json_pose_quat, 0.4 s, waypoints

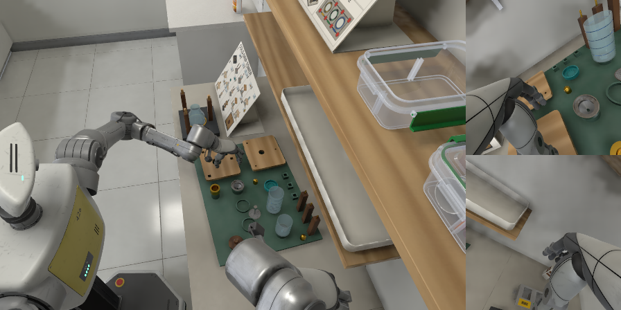R 658 -170 529, 0 0 -100, 100 0 0, 104, tips 9 -10 133, 25 112 135, 7 113 135, -11 113 131. L 504 484 105, -1 1 -100, -94 -34 0, 79, tips 11 -3 134, 26 -98 136, 7 -99 136, -11 -44 71. Base. Camera 510 -342 1200, 1 62 -78, 100 -1 0
{"right": {"position": [0.658, -0.170, 0.529], "rotation": [0.000, 0.707, 0.707, -0.002], "gripper": 0.104, "thumb": [0.009, -0.010, 0.133], "index": [0.025, 0.112, 0.135], "middle": [0.007, 0.113, 0.135], "ring": [-0.011, 0.113, 0.131]}, "left": {"position": [0.504, 0.484, 0.105], "rotation": [0.001, -0.818, 0.575, 0.005], "gripper": 0.079, "thumb": [0.011, -0.003, 0.134], "index": [0.026, -0.098, 0.136], "middle": [0.007, -0.099, 0.136], "ring": [-0.011, -0.044, 0.071]}, "base": [0.000, 0.000, 0.000]}

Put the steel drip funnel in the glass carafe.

{"right": {"rotation": [-0.001, 0.707, 0.707, -0.001]}, "left": {"position": [0.542, 0.407, 0.074], "rotation": [0.000, -0.800, 0.601, 0.001], "thumb": [0.011, -0.004, 0.134]}}
